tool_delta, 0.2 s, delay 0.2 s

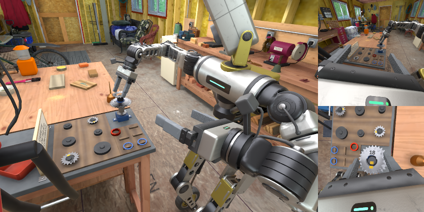R -189 396 792, -38 87 -33, -66 0 76, 71. L 54 225 328, -65 7 76, 74 27 61, 110. Base. Camera 549, 1 51 86, 100 -2 0

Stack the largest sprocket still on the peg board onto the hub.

R492500515500500500492 L500500500 B500500500
